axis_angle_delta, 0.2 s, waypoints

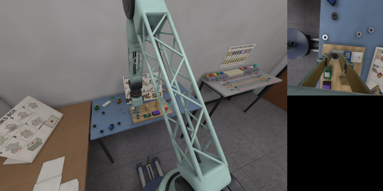R 662 52 56, 0 0 -100, 100 -4 0, 36. Base. Camera 60 184 826, 71 -23 -66, -31 -95 0

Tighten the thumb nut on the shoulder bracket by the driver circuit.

position: 0.0 0.0 0.0; rotation: 0.00 0.00 1.00 20.1
base: 0.0 0.0 0.0
